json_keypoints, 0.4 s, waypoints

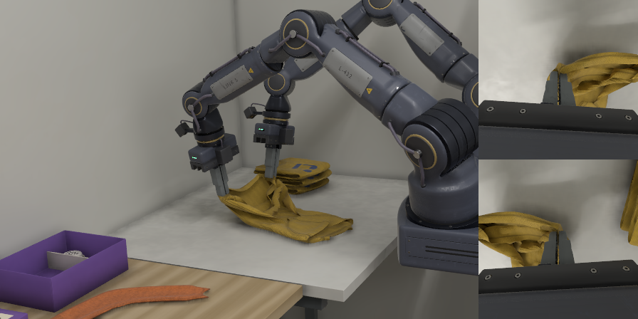R 567 -107 865, 5 22 -98, -15 -96 -22, 2. L 607 62 865, -5 -21 -98, -30 -93 22, 2. Base. Camera -308 1589 1362, 48 -85 -23, -87 -48 -5
{"right": {"points": [561.4, -133.1, 982.1, 568.9, -96.5, 867.6, 565.6, -118.0, 862.7]}, "left": {"points": [613.6, 87.5, 982.2, 604.2, 52.1, 867.4, 610.7, 72.4, 862.7]}, "base": [0.0, 0.0, 0.000]}

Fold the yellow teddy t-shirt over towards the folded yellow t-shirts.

{"right": {"points": [564.3, -134.3, 980.7, 568.0, -104.7, 864.0, 570.9, -124.3, 860.9]}, "left": {"points": [617.0, 87.7, 980.7, 606.4, 59.8, 864.0, 617.9, 75.9, 860.8]}}
